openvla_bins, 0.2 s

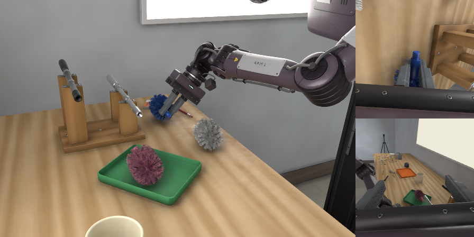R 15 -417 954, -2 48 -88, -98 -19 -8, 110. L -35 -16 981, -61 79 9, -70 -48 -52, 14. Camera 431, 2 -91 -41

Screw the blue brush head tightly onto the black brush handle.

128 128 128 128 128 128 255 128 110 116 133 121 127 19
